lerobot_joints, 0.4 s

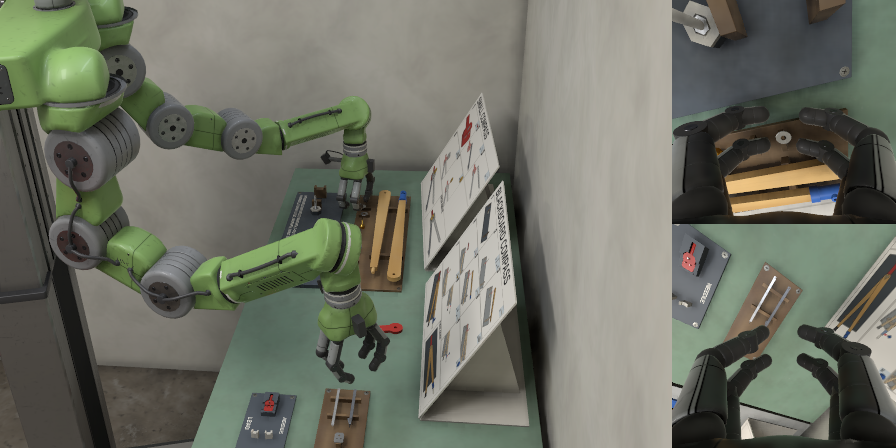R joints 28 -14 66 67 124 152 74, 466 -365 123, 12 7 -99, 94 31 14, 29, tips 18 -23 147, 18 22 147, -18 22 147, -18 -23 147. L joints 20 33 21 38 37 -113 -104, 603 386 6, 0 0 -100, 52 85 0, 27, tips 18 21 131, 18 -22 131, -18 -22 131, -18 21 130. Torso joints 719. Base. Camera 292 -1435 1035, 12 85 -51, 99 -16 -4
{"right_j1.pos": 27.7, "right_j2.pos": -14.1, "right_j3.pos": 66.0, "right_j4.pos": 67.1, "right_j5.pos": 124.3, "right_j6.pos": 151.6, "right_j7.pos": 73.9, "right_grip.pos": 23, "right_thumb_x.pos": 18.4, "right_thumb_y.pos": -22.5, "right_thumb_z.pos": 146.7, "right_index_x.pos": 18.4, "right_index_y.pos": 22.5, "right_index_z.pos": 146.6, "right_middle_x.pos": -18.4, "right_middle_y.pos": 22.5, "right_middle_z.pos": 146.6, "right_ring_x.pos": -18.4, "right_ring_y.pos": -22.6, "right_ring_z.pos": 146.6, "left_j1.pos": 19.8, "left_j2.pos": 32.7, "left_j3.pos": 21.2, "left_j4.pos": 38.3, "left_j5.pos": 36.9, "left_j6.pos": -112.6, "left_j7.pos": -104.4, "left_grip.pos": 22, "left_thumb_x.pos": 18.4, "left_thumb_y.pos": 21.4, "left_thumb_z.pos": 130.6, "left_index_x.pos": 18.4, "left_index_y.pos": -22.0, "left_index_z.pos": 130.9, "left_middle_x.pos": -18.4, "left_middle_y.pos": -21.6, "left_middle_z.pos": 130.5, "left_ring_x.pos": -18.4, "left_ring_y.pos": 21.4, "left_ring_z.pos": 130.3, "t1.pos": 719.2, "forward.pos": 0.0, "left.pos": 0.0, "turn_left.pos": 0.0}

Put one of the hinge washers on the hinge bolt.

{"right_j1.pos": 27.7, "right_j2.pos": -14.1, "right_j3.pos": 66.0, "right_j4.pos": 67.1, "right_j5.pos": 124.4, "right_j6.pos": 151.6, "right_j7.pos": 73.9, "right_grip.pos": 23, "right_thumb_x.pos": 18.4, "right_thumb_y.pos": -22.2, "right_thumb_z.pos": 146.1, "right_index_x.pos": 18.4, "right_index_y.pos": 23.0, "right_index_z.pos": 146.9, "right_middle_x.pos": -18.4, "right_middle_y.pos": 23.0, "right_middle_z.pos": 146.9, "right_ring_x.pos": -18.4, "right_ring_y.pos": -23.1, "right_ring_z.pos": 146.9, "left_j1.pos": 19.8, "left_j2.pos": 32.9, "left_j3.pos": 20.4, "left_j4.pos": 38.1, "left_j5.pos": 36.2, "left_j6.pos": -111.3, "left_j7.pos": -105.0, "left_grip.pos": 22, "left_thumb_x.pos": 18.4, "left_thumb_y.pos": 21.6, "left_thumb_z.pos": 130.4, "left_index_x.pos": 18.4, "left_index_y.pos": -22.6, "left_index_z.pos": 131.0, "left_middle_x.pos": -18.4, "left_middle_y.pos": -21.7, "left_middle_z.pos": 130.8, "left_ring_x.pos": -18.4, "left_ring_y.pos": 21.8, "left_ring_z.pos": 130.4, "t1.pos": 719.2, "forward.pos": 0.0, "left.pos": 0.1, "turn_left.pos": 0.0}
